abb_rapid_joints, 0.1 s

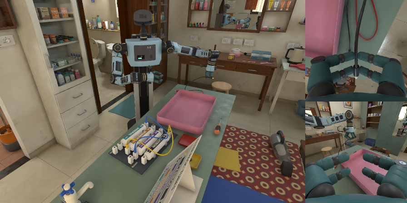R joints 31 11 -28 93 98 -69 29, 464 85 263, -9 99 -10, 100 9 0, 25, tips 19 -20 109, 19 21 109, -19 20 109, -19 -20 109. L joints -25 73 36 100 80 -103 -24, 360 521 165, -2 -6 -100, -91 41 -1, 2, tips 19 10 109, 19 -9 109, -19 -12 108, -19 13 108. Torso joints 710. Base. Camera 1709 -232 764, -86 16 -49, 19 98 -1
T_ROB_R: MoveAbsJ [31.2,11.0,-28.3,93.2,98.3,-69.0,29.4], vmax, fine, tool0;
T_ROB_R: g_MoveTo 24.5;
T_ROB_R: Set_thumb [18.5,-20.2,108.9];
T_ROB_R: Set_index [18.6,20.5,109.0];
T_ROB_R: Set_middle [-18.6,20.4,109.1];
T_ROB_R: Set_ring [-18.6,-20.4,109.1];
T_ROB_L: MoveAbsJ [-24.8,73.1,35.6,99.6,79.9,-103.1,-23.9], vmax, fine, tool0;
T_ROB_L: g_MoveTo 2.4;
T_ROB_L: Set_thumb [18.6,9.5,108.7];
T_ROB_L: Set_index [18.6,-9.1,108.6];
T_ROB_L: Set_middle [-18.6,-11.5,108.2];
T_ROB_L: Set_ring [-18.6,12.6,108.2];
Set_torso [710.2];
Set_base [0.0,0.0,0.0];

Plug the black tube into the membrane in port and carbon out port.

T_ROB_R: MoveAbsJ [29.6,11.6,-28.0,94.4,98.4,-68.7,29.0], vmax, fine, tool0;
T_ROB_R: g_MoveTo 24.3;
T_ROB_R: Set_thumb [18.5,-21.0,108.8];
T_ROB_R: Set_index [18.6,20.6,109.0];
T_ROB_R: Set_middle [-18.6,20.5,109.0];
T_ROB_R: Set_ring [-18.6,-21.1,109.4];
T_ROB_L: MoveAbsJ [-18.8,78.2,37.6,98.6,91.4,-111.6,-12.0], vmax, fine, tool0;
T_ROB_L: g_MoveTo 0.0;
T_ROB_L: Set_thumb [18.6,4.1,105.0];
T_ROB_L: Set_index [18.6,-0.2,102.0];
T_ROB_L: Set_middle [-18.6,-3.6,102.8];
T_ROB_L: Set_ring [-18.6,3.6,102.3];
Set_base [-0.1,0.1,0.0];
